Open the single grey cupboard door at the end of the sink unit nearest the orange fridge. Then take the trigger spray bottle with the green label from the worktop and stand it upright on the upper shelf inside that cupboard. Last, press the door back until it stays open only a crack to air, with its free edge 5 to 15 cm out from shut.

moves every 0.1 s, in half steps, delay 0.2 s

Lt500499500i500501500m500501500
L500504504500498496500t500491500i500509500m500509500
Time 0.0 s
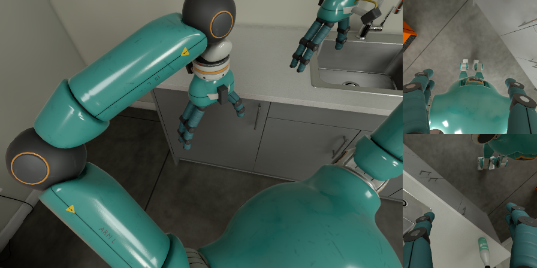C552 R570579373500600500414500449126t500425646i512574647m488574647e625559339 L502590326500600500587500550126t500575645i512426647m488426647e442561291

L501512512500496491500t500488500i500512500m500512500
L501524522499492484500t500489500i500511500m500511500
L502536534498488475500t500492500i500511500m500511500
L500542542498486471500t500493500i500511500m500511500
L501546545497486468500t500494500i500511500m500511500
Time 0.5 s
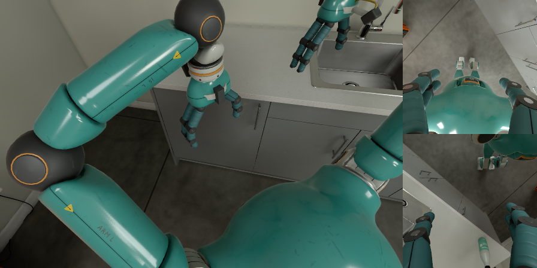C552 R570579373500600500414500449126t500425646i512574647m488574647e624559339 L502596332515599499582488556102t500561646i512442647m488442647e437565292

L503548546498484466500t500494500i500511500m500511500
L502550547496484467500t500494500i500511500m500511500
L502550547496482467500t500493500i500511500m500511500
L504552548495482469500t500492500i500511500m500511500e470546503
L504552548495482469500t500491500i500512500m500512500
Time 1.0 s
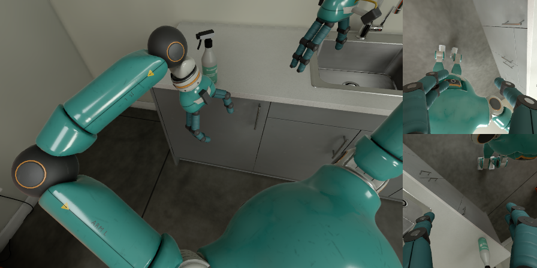C552 R570579373500600500414500449126t500425646i512574647m488574647e624559339 L504609345545589500565467569076t500551646i512458647m488458647e427579295

L504552548493482468500t500491500i500512500m500512500
L506556549492482470500t500491500i500506500m500510500
L507556552492480470500t500491500i500506500m500506500
L507558552492478470500t500489500i500504500m500504500
L507560552491478472500i500501500m500501500
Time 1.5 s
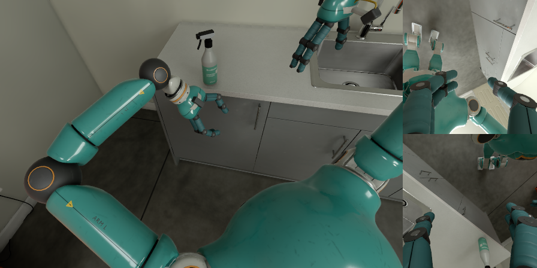C552 R570579373500600500414500449126t500425646i512574647m488574647e625559339 L506622358566575503543458580051t500539646i512470647m488472647e421594298

L507560552491478472500t500493498i500507498m500507498
L509560551491478472500t500496500i500501500m500501500
L511562552490478473500t500493498i500506499m500504499e498558514
L513564552490478475500t500487497i500509498m500507498e503554517
L515564553490476475500t500499500i500499500m500498500
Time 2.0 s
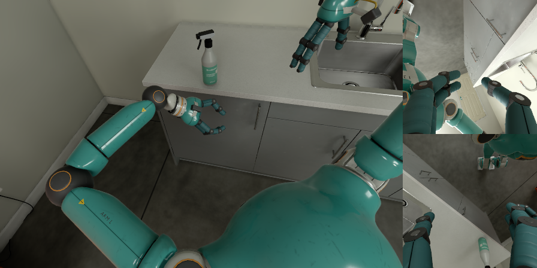C552 R570579373500600500414500449126t500425646i512574647m488574647e625559339 L509638372582555513514459590036t500528645i512475646m488476646e419610302

L517566554490474475500
L517566554490474475500
L519566553489474477500
L522568552488472479500
L525570551490470480500
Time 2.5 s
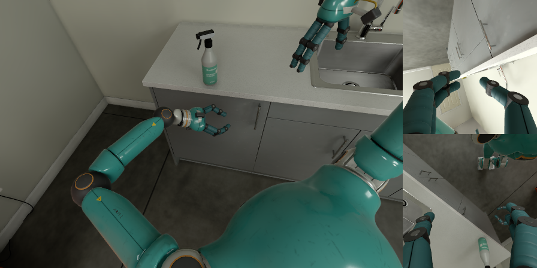C552 R570579373500600500414500449126t500425646i512574647m488574647e624559339 L514657389588536530481470594036t500527645i512475646m488474646e422628308

L528572553490470480500
L531570552489470481500i500499500
L535570547490468484500
L541570544492466485500
L549570541493466486500
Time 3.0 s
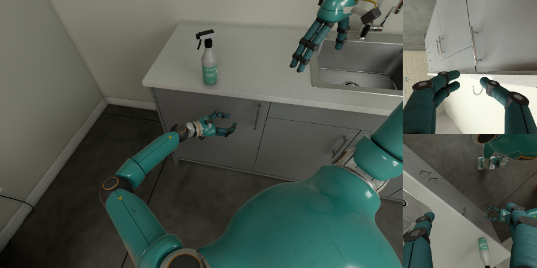C552 R570579373500600500414500449126t500425646i512574647m488574647e624559339 L521675402583526549454485587036t500527645i512474646m488474646e431646312

L556570537493466488500
L563564530493466490500
L574558521495464491500
L578546517497464492500
L578532517499466493500
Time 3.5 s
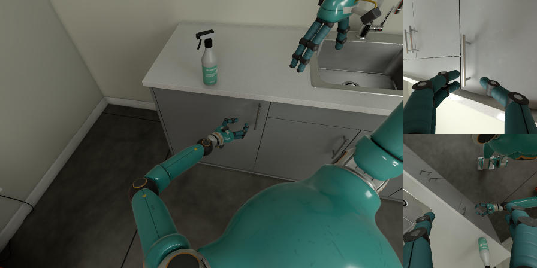C552 R570579373500600500414500449126t500425646i512574647m488574647e624559339 L537693412567521572427497569036t500527645i512474646m488474646e448660318

L561520520500474496500
L535512523
L515506520
L507502510
hold
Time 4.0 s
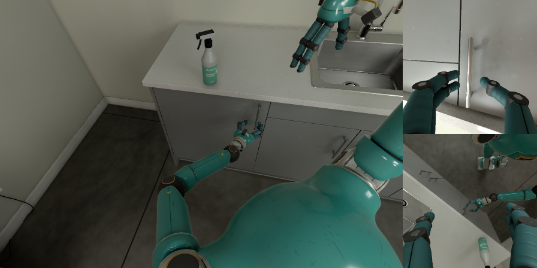C552 R570579373500600500414500449126t500425646i512574647m488574647e624559339 L550698418553519582416500554036t500527645i512474646m488474646e465666322

hold
L502500505
L516504523t500496500i500504500m500504500
L531506541
L533508542t500496500i500504500m500504500
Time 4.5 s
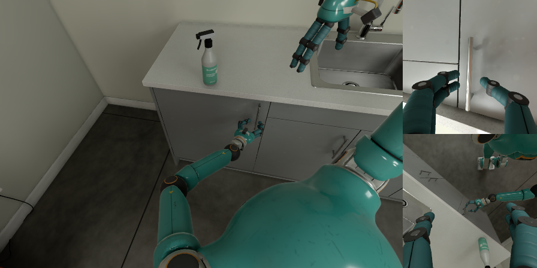C552 R570579373500600500414500449126t500425646i512574647m488574647e625559339 L552698420554519582416500555035t500527645i512474646m488475646e469666322

L525506532t500496500i500504500m500504500
L512504517t500496500i500504500m500504500
Lt500496500i500504500m500504500
Lt500496500i500504500m500504500
Lt500496500i500504500m500504500
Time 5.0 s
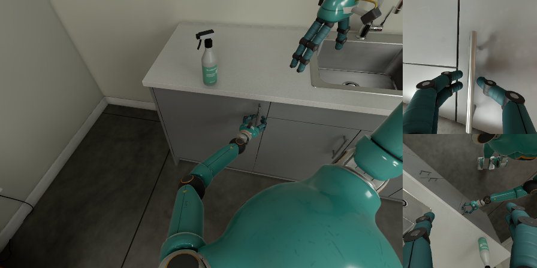C552 R570579373500600500414500449126t500425646i512574647m488574647e624559339 L557700427554519582416500555021t500519645i512481646m488481646e481668323

L500500500t500496500i500504500m500504500
Lt500496500i500504500m500504500
Lt500496500i500504500m500504500
Lt500496500i500504500m500504500
Lt500496500i500504500m500504500
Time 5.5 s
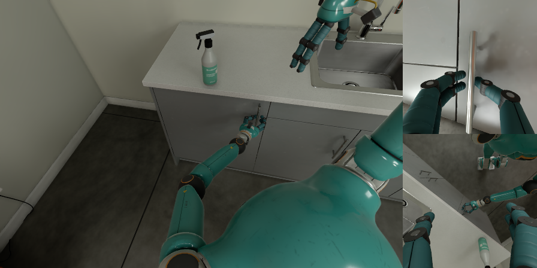C552 R570579373500600500414500449126t500425646i512574647m488574647e624559339 L557700427554519582416500555011t500514645i512486646m488486646e481668323

Lt500496500i500504500m500504500
Lt500496500i500504500m500504500
L501500498t500501500i500504500m500504500
L497500488500504500500i500505500m500504500
L493500472499510502500i500505500m500504500
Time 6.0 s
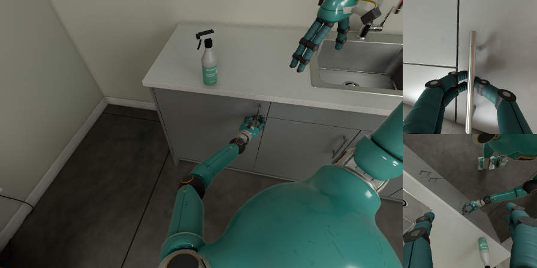C552 R570579373500600500414500449126t500425646i512574647m488574647e624559339 L557700427553519582416500554002t500510646i512491646m488492646e481668323

L484502455499516502500t500491497i500504498m500504498
L475502440497522501500t500480491i500510494m500510494
L468504423497528501500t500471485i500517490m500516491
L463504410497532501500i500518490
L458504405499532502500t500477487
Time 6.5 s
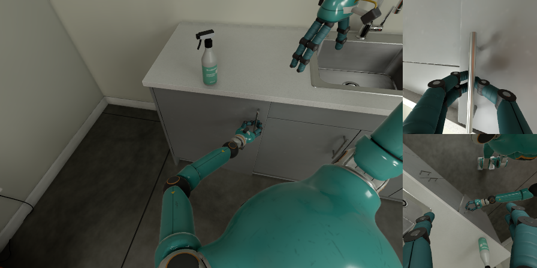C552 R570579373500600500414500449126t500425646i512574647m488574647e625559339 L552700414566521572426500567000t500508645i512495645m488499644e463667320

L454504405499532502500i500518491
L453504407497530501500t500479488
L449504410496528503500
L444504412498526504500
L441504413499526502500
